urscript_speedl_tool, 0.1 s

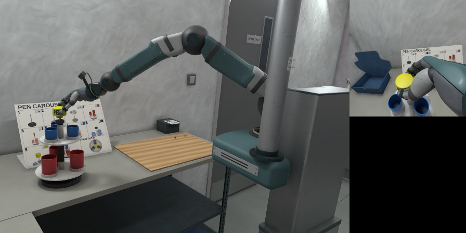R -434 265 1076, -65 65 -38, -49 2 87, 42, tips 14 18 124, 20 75 125, 3 75 125. Camera 564, 2 24 97, 100 -7 0

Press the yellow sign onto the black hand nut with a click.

speedl(in_tool([-0.010, 0.007, -0.007, 0.00, 0.00, 0.00]), a=5)
rq_move(183)
set_thumb([0.000, 0.000, 0.000])
set_index([0.000, 0.000, 0.000])
set_middle([0.000, 0.000, 0.000])
